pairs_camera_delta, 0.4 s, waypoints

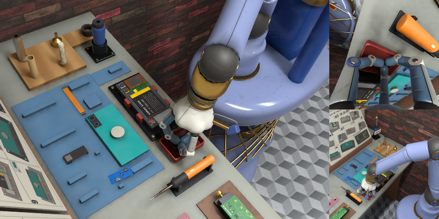R 35 83 823, -26 68 69, -75 30 -59, 5, tips 0 -9 132, 11 5 132, -9 5 132. Camera 707, 10 -60 -79

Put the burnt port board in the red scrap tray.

position x=+0 y=+0 z=+0 grip=+3 thumb thumb_x=+0 thumb_y=-2 thumb_z=+0 index index_x=+1 index_y=+1 index_z=+0 middle middle_x=-1 middle_y=+1 middle_z=+0
